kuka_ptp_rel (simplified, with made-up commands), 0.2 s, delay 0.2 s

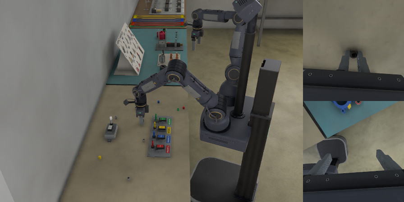R joints -12 2 -27 90 -18 83 -14, 377 -389 246, 0 0 -100, 0 -100 0, 110. L joints 11 34 5 97 -30 50 33, 484 282 14, 0 0 -100, 35 -94 0, 17. Torso joints 498. Base. Camera -231 1576 1177, 37 -74 -57, -90 -43 -3

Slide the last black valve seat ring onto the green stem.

L: PTP_REL {A1 -0.14, A2 -0.45, A3 0.10, A4 0.05, A5 0.15, A6 0.43, A7 -0.03}
L: GRIP(13.2)
